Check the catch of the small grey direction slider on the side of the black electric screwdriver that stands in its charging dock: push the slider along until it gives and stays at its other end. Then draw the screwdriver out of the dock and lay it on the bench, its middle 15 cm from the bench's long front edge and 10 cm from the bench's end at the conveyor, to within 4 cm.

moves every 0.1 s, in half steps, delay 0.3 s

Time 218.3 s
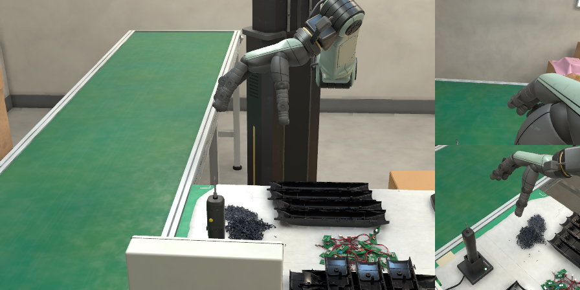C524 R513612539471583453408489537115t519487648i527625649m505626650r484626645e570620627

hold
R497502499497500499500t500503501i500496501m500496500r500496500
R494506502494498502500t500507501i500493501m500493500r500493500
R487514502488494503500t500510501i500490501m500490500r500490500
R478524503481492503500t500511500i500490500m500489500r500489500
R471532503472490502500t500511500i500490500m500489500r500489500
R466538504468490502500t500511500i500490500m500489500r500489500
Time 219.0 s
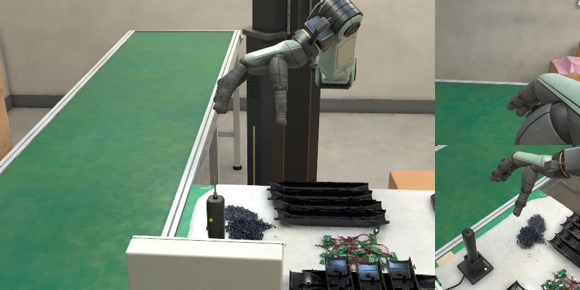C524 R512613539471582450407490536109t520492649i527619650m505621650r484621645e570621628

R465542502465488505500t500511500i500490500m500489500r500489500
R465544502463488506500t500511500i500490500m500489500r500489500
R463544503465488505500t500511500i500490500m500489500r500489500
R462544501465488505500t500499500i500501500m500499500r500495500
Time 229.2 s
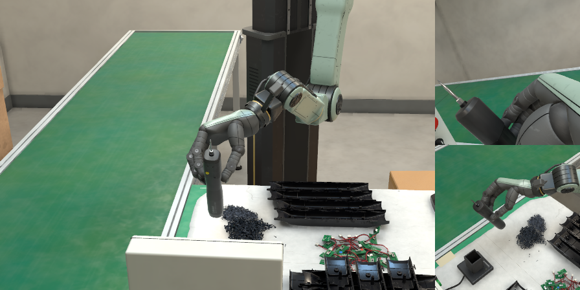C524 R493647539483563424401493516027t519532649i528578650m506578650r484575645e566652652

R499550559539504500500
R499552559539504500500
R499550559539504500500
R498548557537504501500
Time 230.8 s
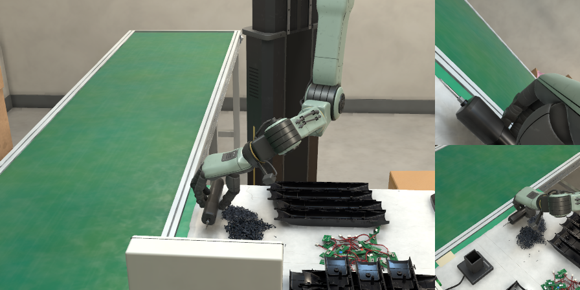C524 R490695591478595521403476509027t520532648i528578650m506578650r484575645e569654658

R500504500
hold
hold
Rt503534488i498478492m500490496r501496499
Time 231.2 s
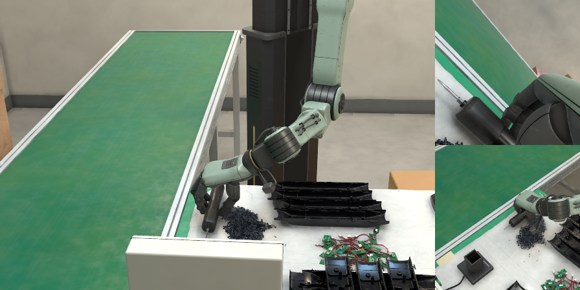C524 R490699592479595523403476509027t520532648i528578650m506578650r484575645e569654658

hold
hold
hold
hold
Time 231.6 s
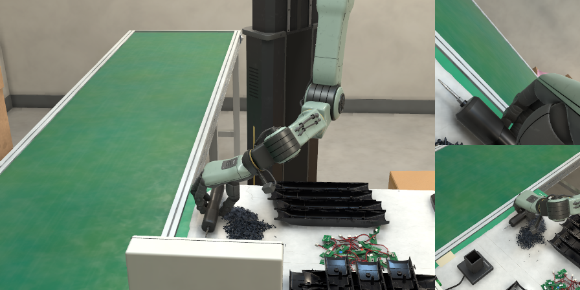C524 R490699592479595523403476509027t520532648i527578650m506578650r484575645e569654658

R500502500t501521494i500486496m500494498r500498500
Rt500504500i500498500m500499500r500499500
Rt500499500i500501500m500501500r500501500
hold
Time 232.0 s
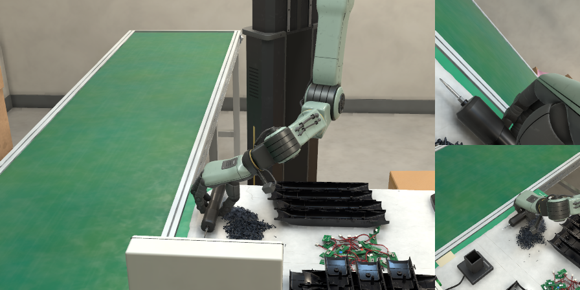C524 R490699592479595523403476509027t520532649i527578650m505578650r484574645e569654658

Rt500500499i500501500m500501500r500502500
Rt500499500m500501500
Rt500496500i500504500m500504500r500505500
Rt500493500i500508499m500508499r500512500
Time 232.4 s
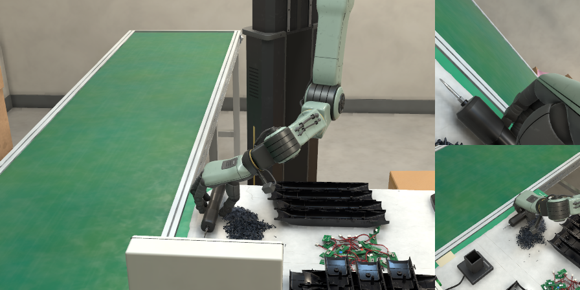C524 R490699592479595523403476509031t520530649i527580651m505580650r484575645e569654658

Rt499493500i500511499m500509500r500513500
Rt499496500i500506499m500506500r500509500
Rt499497500i500501500m500502500r500503500
hold
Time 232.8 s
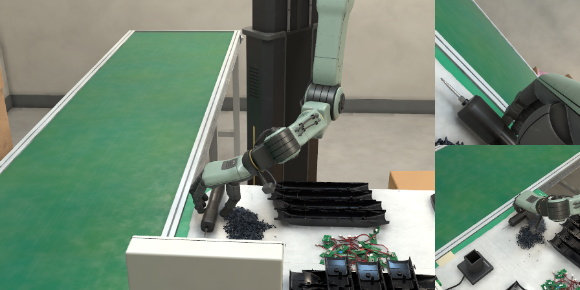C524 R490700592479595523403476509038t520527649i527584650m505584650r484581645e569654658

R500496500
R503486501499500503500
R507468500496500505500t500501500
R519448499491500508500
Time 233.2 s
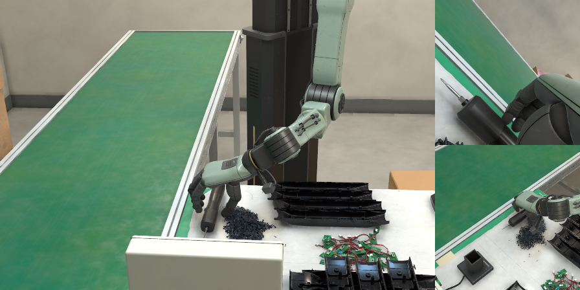C524 R490699592479595523403476509047t519523648i527589650m505589650r484590645e569654658

R536432500486500515500
R553426500480500521500
R559432498480500521500
R549448498485500517500
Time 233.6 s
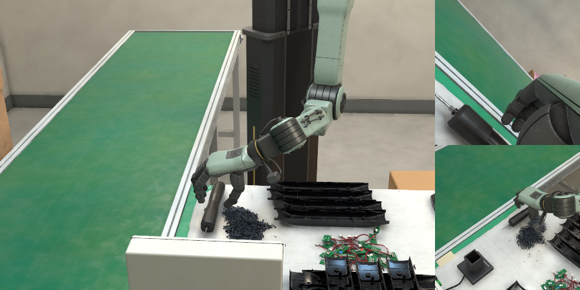C524 R493691591474595518405472510047t519523648i527589650m505589650r484590645e570654660

R531468499491500511500
R512486499496500505500
hold
hold
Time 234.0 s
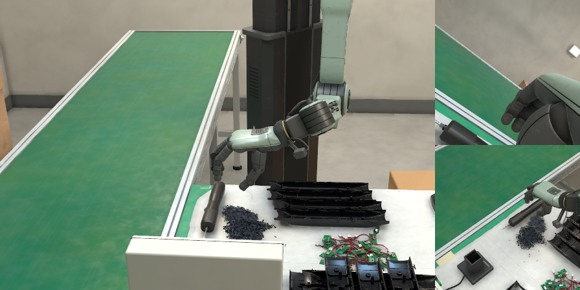C524 R503677591461592505409460515046t519523648i527589650m505589650r484590645e575655668

hold
hold
hold
hold
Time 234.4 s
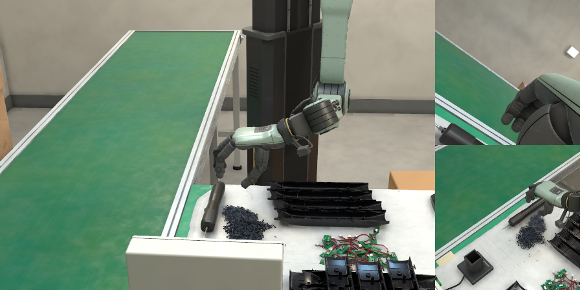C524 R504676591459591505410459515046t519523648i527589650m505589650r484590645e576656669

hold
hold
hold
hold
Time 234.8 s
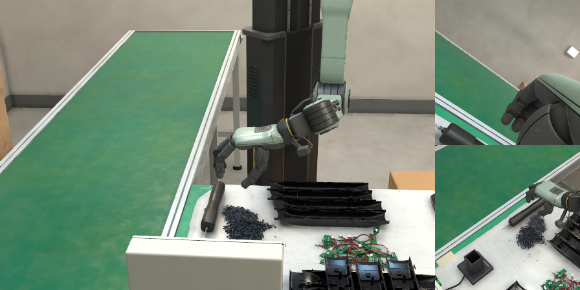C524 R504676591460591505410459515046t519523648i527589650m505589650r484590645e576656669

done
